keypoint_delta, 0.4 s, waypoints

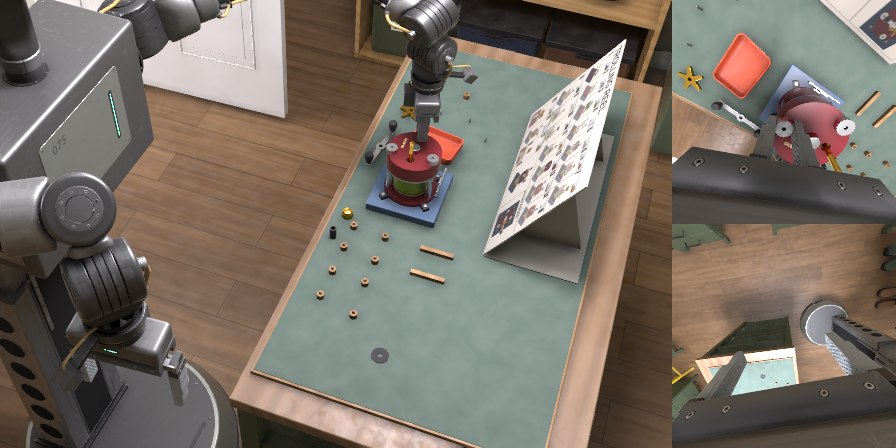R -233 960 569, 0 100 0, -96 0 27, 110. L 196 1258 1342, 0 100 0, -2 0 -100, 22. Base. Camera 1418, 1 76 65, 100 -2 0

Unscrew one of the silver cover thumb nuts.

R500500500 L500500500524500493477500507 B500500500
